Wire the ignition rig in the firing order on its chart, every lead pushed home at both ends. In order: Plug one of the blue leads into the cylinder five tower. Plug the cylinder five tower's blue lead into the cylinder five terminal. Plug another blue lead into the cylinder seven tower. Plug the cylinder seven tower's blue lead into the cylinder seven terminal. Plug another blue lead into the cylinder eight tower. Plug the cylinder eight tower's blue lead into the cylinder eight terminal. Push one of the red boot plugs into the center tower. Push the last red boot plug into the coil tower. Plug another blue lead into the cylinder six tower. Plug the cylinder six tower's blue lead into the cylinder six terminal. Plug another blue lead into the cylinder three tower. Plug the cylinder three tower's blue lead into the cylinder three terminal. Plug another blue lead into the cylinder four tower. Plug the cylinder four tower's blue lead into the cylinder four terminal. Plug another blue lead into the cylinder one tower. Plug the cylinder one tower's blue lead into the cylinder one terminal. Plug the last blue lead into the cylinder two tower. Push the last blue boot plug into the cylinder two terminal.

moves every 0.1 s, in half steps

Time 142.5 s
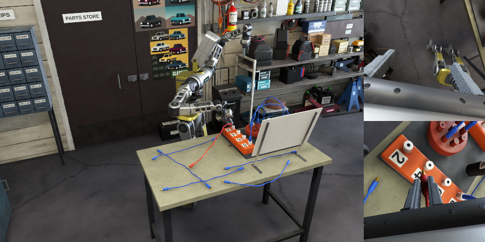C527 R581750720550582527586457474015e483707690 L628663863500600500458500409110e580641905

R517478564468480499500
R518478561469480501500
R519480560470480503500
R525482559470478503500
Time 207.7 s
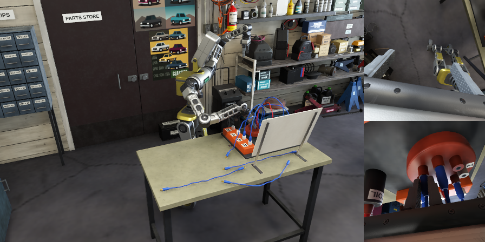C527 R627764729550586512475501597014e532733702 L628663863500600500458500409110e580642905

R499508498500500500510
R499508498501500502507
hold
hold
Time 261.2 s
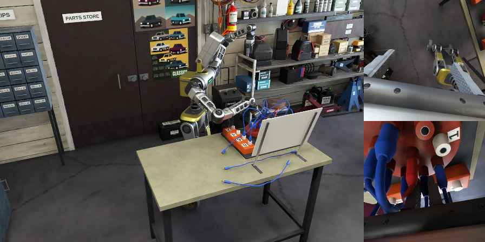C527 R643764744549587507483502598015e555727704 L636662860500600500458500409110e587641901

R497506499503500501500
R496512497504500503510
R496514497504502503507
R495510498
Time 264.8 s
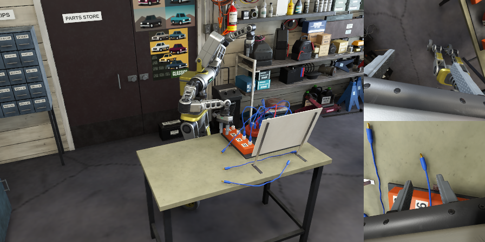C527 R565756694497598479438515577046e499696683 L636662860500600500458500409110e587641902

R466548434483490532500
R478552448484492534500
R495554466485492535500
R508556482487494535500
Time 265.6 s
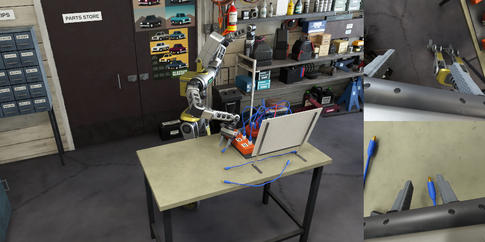C527 R563776682463584462428500570047e519704683 L636662860500600500458500409110e587641901

hold
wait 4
R502498499
hold
hold
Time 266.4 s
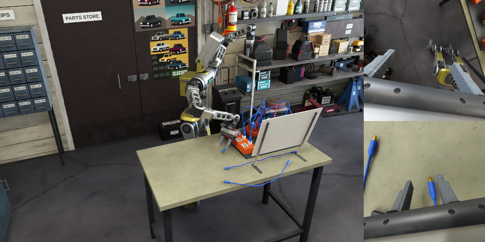C527 R563776682463585462428500569047e519704683 L636662860500600500458500409110e587641901

hold
R501518513504500498479
R503534526505498497500
R501540522504498495500
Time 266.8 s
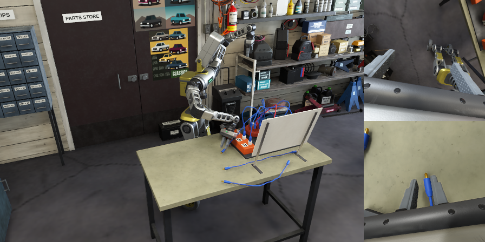C527 R563781685465586463427500569026e519706683 L636662860500600500458500409110e587641901

R501536511504498495500
R499530503
R500522500
R500512500
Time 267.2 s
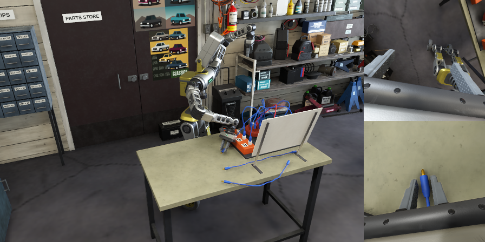C527 R563787686466587465427500568026e520708684 L636662860500600500458500409110e587641901

R500504500
hold
R500500500500500500475
hold
hold
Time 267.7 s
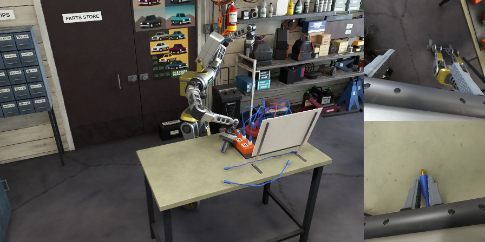C527 R563787686466587464427500568015e520708684 L636662860500600500458500409110e587641901

hold
R500496500
R502476504503502496500
R504454507504502491500
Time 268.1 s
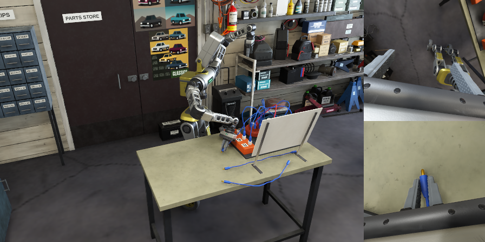C527 R564783686468588466428500569015e519708683 L636662860500600500458500409110e587641901

R505442509510504481500
R504440511514508472500
R507440512517508468500
R508444514516508471500
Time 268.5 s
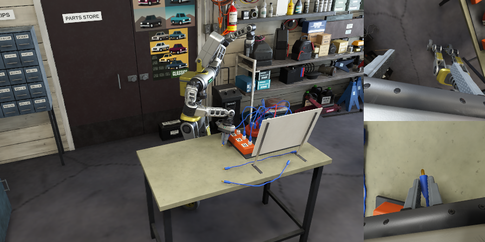C527 R565770689485596476432508573015e507701682 L636662860500600500458500409110e587641901

R506466511511506483500
hold
R502500499
hold
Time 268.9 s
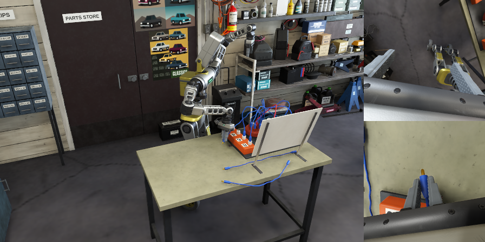C527 R565768689490597480434508574015e502700683 L636662860500600500458500409110e587641901

R501496502501500497500
R506480511508502489500
R512462521514506479500
R517456532519508472500
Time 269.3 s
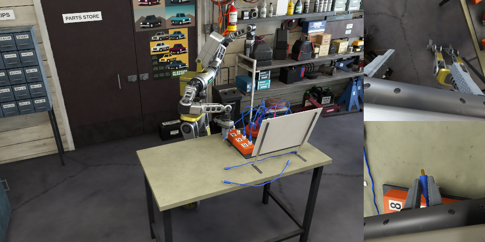C527 R567762693500599486437511577015e499698683 L636662860500600500458500409110e587641901

R521458539520508471500
R524464544522508470500
R527470549522508470500
R528474551522508470500
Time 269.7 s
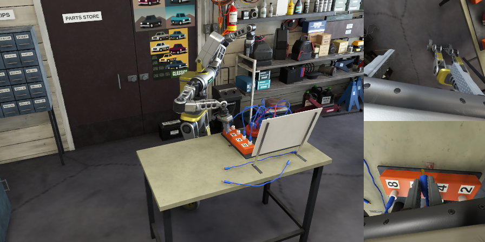C527 R572755702522597501444512582015e491696685 L636662860500600500458500409110e587641901

R528478551523508471500
R532482551523508471500
R537486551523508471500
R541492546526508472500
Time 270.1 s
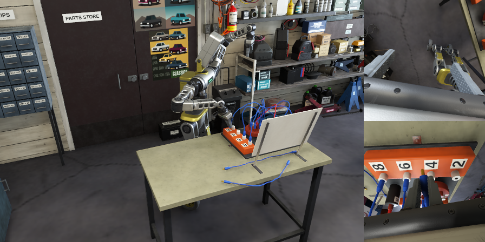C527 R580751713543589516452508587015e487695686 L636662860500600500458500409110e587641901

R546496543526508472500
R552504537526508472500
R554514532522506474500
R548522526515504482500
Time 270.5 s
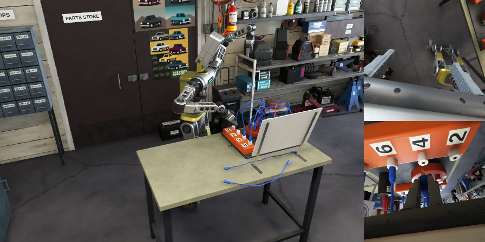C527 R591753721560575527457501590015e490697686 L636662860500600500458500409110e587641901

R541526521
R526528513
R512526505e519502494
R502516499
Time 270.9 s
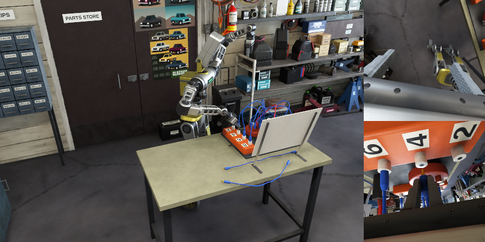C527 R596759723561574528458500591015e496700684 L636662860500600500458500409110e587641901

R500504500
R498502501500500500500
hold
hold
R500504500503500496500
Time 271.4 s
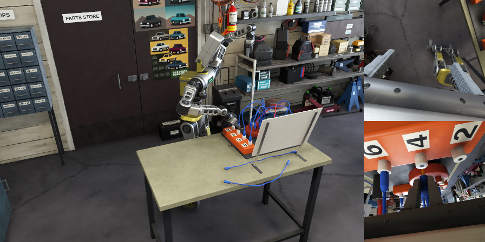C527 R596759723561574528458500591015e497699684 L636662860500600500458500409110e587641901

R500508500503500494500
R500512500
R500514500
R500524500
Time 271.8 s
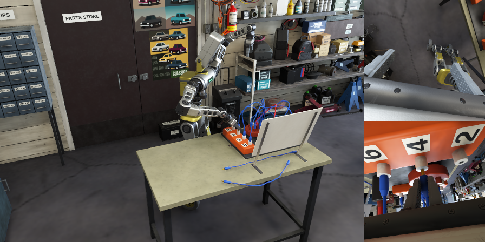C527 R596761723563572529458500591015e496700684 L636662860500600500458500409110e587641901

R499534498499500503500
R498536496498500505500
R498536496
R498530496498502505500
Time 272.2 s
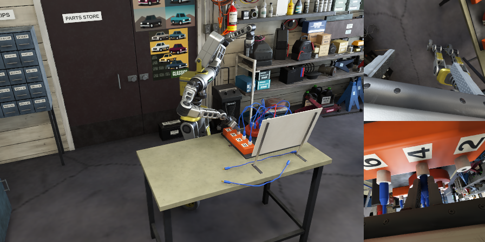C527 R596765723564571530457501590015e497701684 L635662860500600500458500409110e587641901

hold
R498512496498500505500
R499498498499500503500
R500494500500500500500
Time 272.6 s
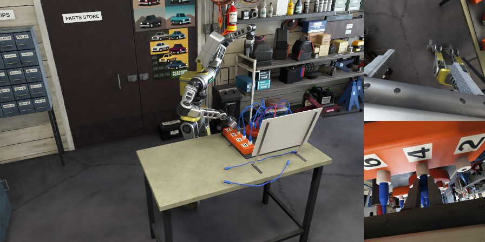C527 R596765723564571529458500591015e497701684 L636663860500600500458500409110e587641901

hold
hold
hold
R499500498500500500500
R499504498500500500510
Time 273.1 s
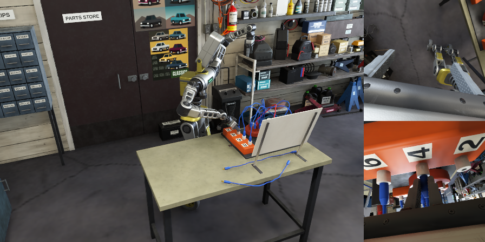C527 R596765723563572529458500591015e497701684 L636662860500600500458500409110e587641901

R499506498498500501506
R495502498
R483484493500500500500
R466468484
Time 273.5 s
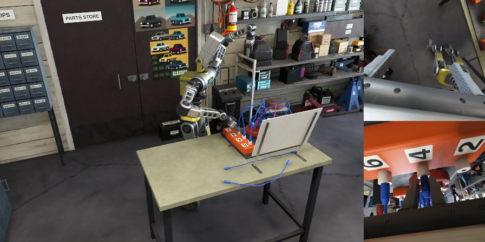C527 R594764723563572529458501591021e495700684 L636662860500600500458500409110e587641901

R447464474497500504500
R434468468493498508500
R432478467487498518500
R436486467480498527500
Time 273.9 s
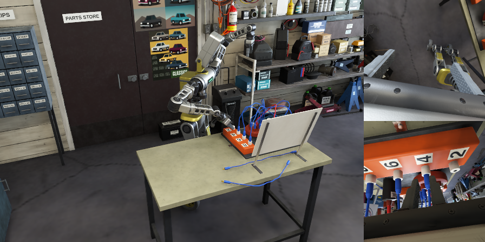C527 R581757716558577525457503590021e482695689 L636662860500600500458500409110e587641901

R446490459478498530500
R455492447479498532500
R465494437479498532500
R476498431478498530500
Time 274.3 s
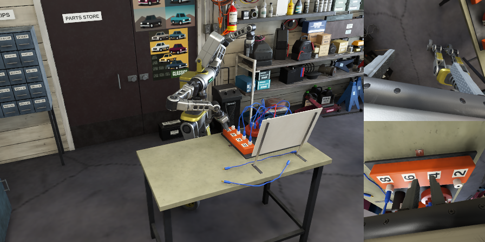C527 R571755705538592513455507589021e479693690 L636662860500600500458500409110e587641901

R485498431478498530500
R489498431479498532500
R491500430479496532500
R493500429479496532500
